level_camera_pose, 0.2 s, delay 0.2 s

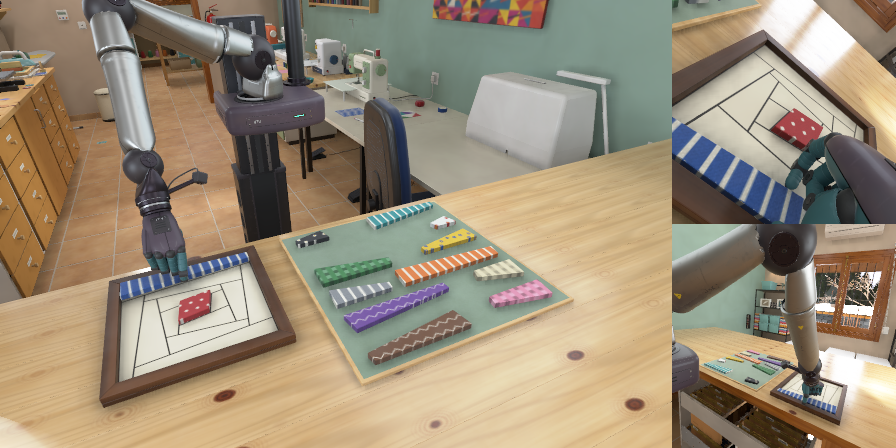R -337 517 672, 1 100 0, 44 0 -90, 19, tips 17 23 107, 17 69 108, 6 45 63, -10 43 56, -22 42 51. Base. Camera 536, -2 51 86, 100 3 0
R416629418501600500544500410019t500500500i500500500m500500500r500500500l500500500 B500500500

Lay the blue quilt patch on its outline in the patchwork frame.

R416629418502600500544500410004t500504498i500496498m500500501l501499500
